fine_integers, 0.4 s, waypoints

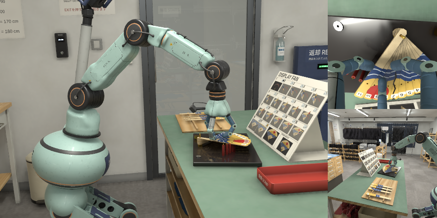R 460 -315 59, 1 1 -100, 63 77 1, 35, tips 0 -26 132, 22 13 133, -22 13 133. Base. Camera 110 -1499 452, 12 97 -22, 99 -13 -3
46002,-31486,5898,10574,29542,156,3501,0,-2568,13215,2199,1273,13276,-2207,1261,13268,0,0,0

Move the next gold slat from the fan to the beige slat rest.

46056,-31438,4625,10577,29543,31,3501,0,-2563,13215,2167,1240,13223,-2205,1256,13258,-6,2,0
